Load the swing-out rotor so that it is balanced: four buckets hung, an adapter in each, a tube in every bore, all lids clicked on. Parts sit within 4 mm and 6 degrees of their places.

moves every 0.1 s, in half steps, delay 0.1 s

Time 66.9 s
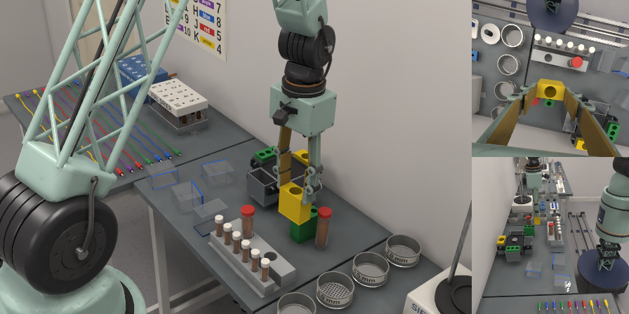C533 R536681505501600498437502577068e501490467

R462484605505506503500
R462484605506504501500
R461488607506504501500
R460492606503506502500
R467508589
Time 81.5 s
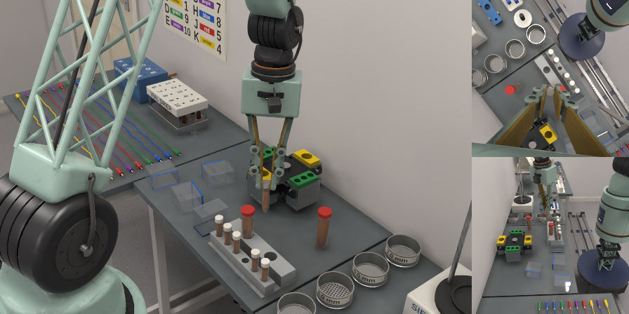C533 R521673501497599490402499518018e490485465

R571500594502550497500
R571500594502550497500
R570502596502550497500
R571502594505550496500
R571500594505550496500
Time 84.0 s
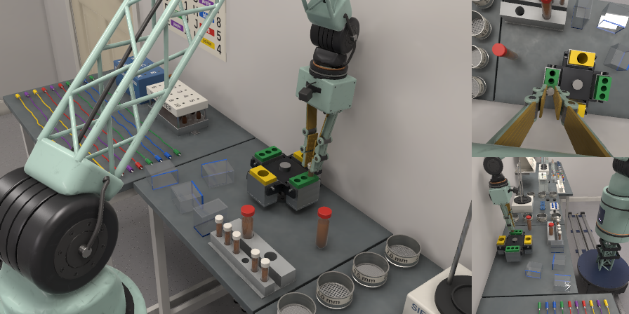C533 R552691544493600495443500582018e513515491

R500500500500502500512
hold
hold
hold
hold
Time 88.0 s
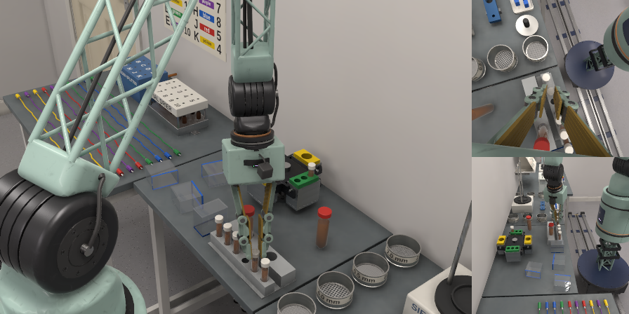C533 R513703475504597476401500483018e502504485

R499410502500498500500
R501394507500496500500
R504402530497484501500
R510416560497466501500
R516448591497448501500
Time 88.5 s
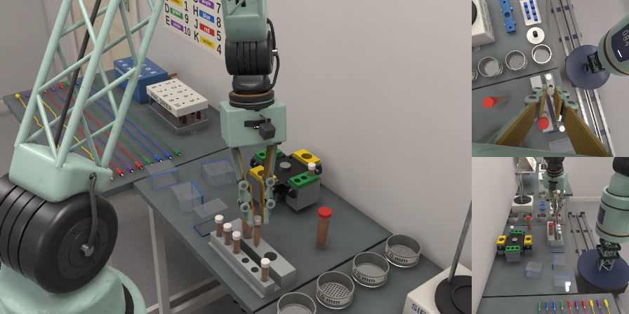C533 R514679479506597477403500475018e489487469

R519474606497438501500
R521494615500434500500
R522500617503432499500
R522500617504430500500
R520500616504430500500
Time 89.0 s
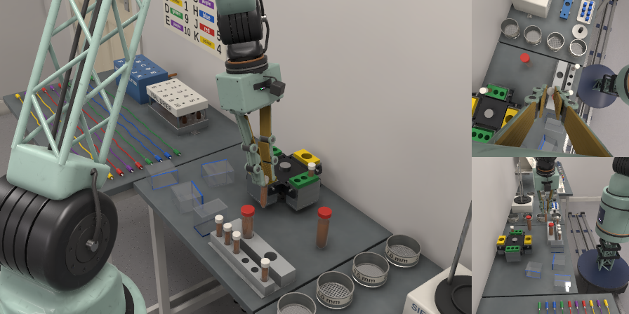C533 R518674507517597481431498428018e480486474

R520500616504430500500
R522498617505430498500
R522498617505430498500
R520498616505432498500
R520498616505432498500
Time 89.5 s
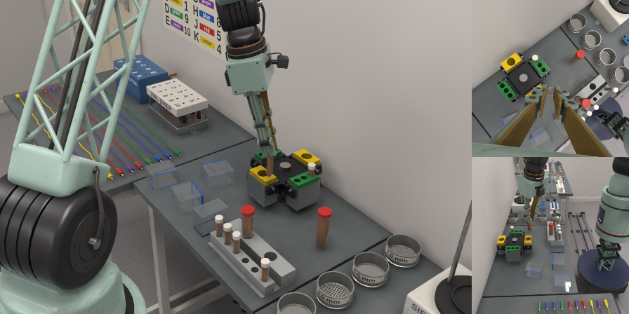C533 R523673537523597494486498401018e477491483

R521500615504432500500
R521500610504436500500
R520498605504440500500
R516504596505444498500
R513520576505454498500
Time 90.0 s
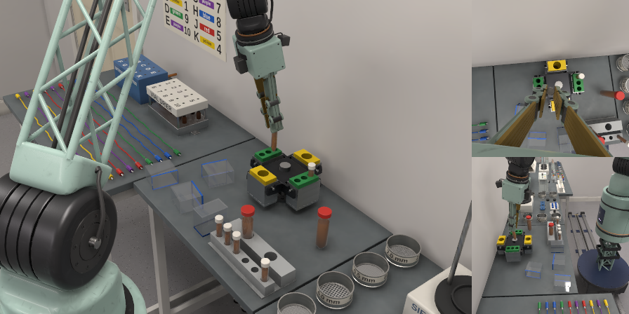C533 R527673565522597507541498409018e479497490

R509534553504466500500
R507528529504482500500
hold
hold
hold
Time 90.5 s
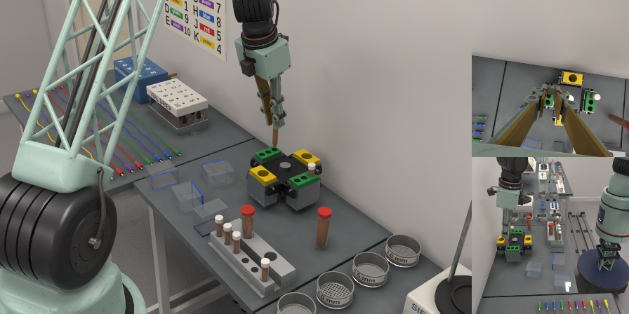C533 R529677574520597514558500418018e483503496

hold
R500502500
R500508500
R500516500
R502526501
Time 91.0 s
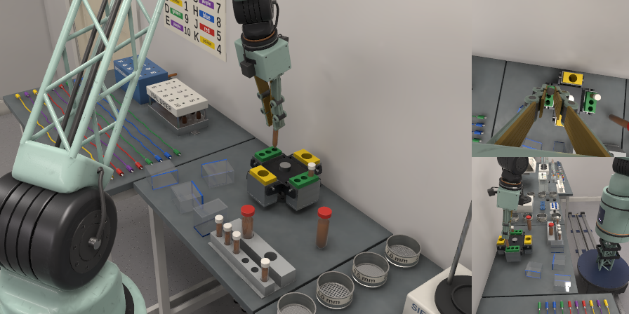C533 R529678574520597514558500418018e483503496

R500532500
R500542500
R500550500
R500546500
R500532500
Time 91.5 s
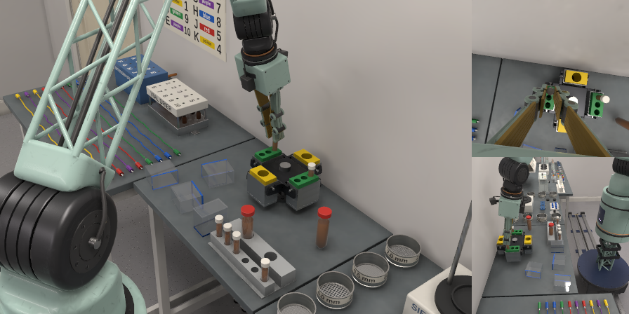C533 R529689574520597513558500418018e485508501

R500514500
hold
hold
hold
R500500500499500502512
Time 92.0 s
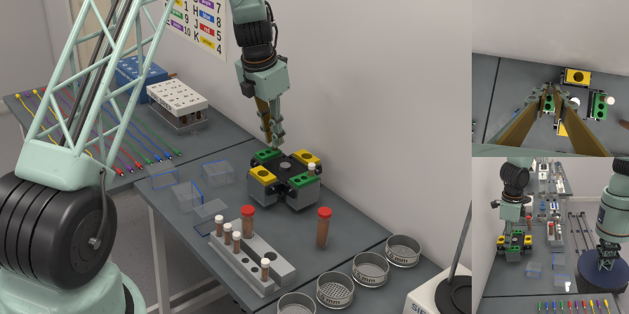C533 R529692574520597514558500418018e486511503

hold
hold
hold
R500496500
R498468495500504500500
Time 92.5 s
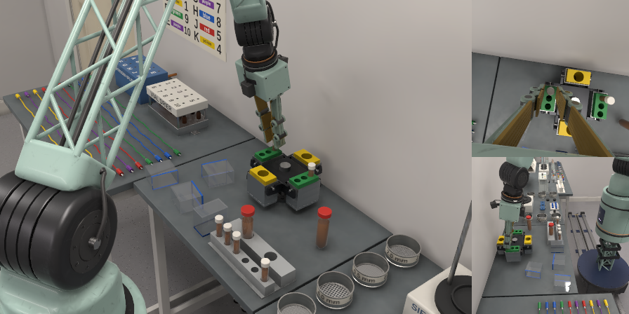C533 R529691574519597513558500418030e486511503

R497442485500508500500
R494444453500526500500
R492472420500544500500
R489496400498554499500
R487504395498556499500
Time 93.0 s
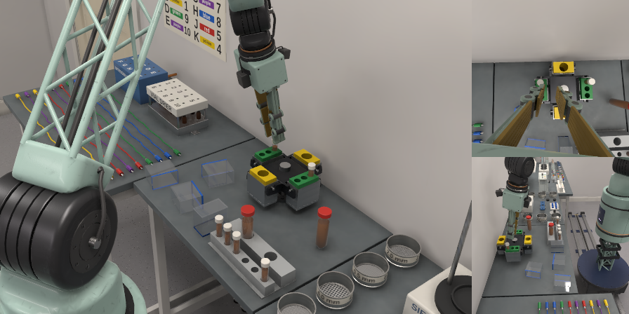C533 R528682563522597510538501408030e483502495

R488512393497558501500
R489512389497560501500
R487512388496560500500
R487512388496560500500
R488512390495560502500
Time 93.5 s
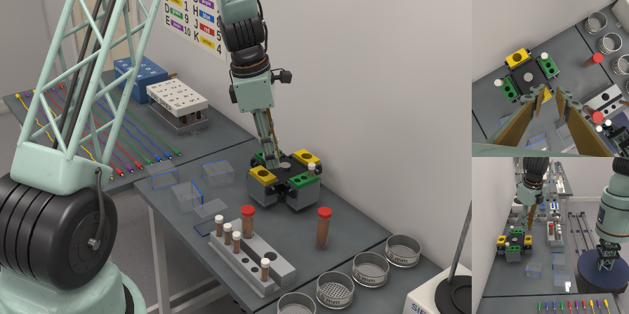C533 R525684535524597499488502401030e482497488

R489512389495562502500
R489514389495562502500
R487512388495560502500
R487512388496560500500
R486512389496562500500
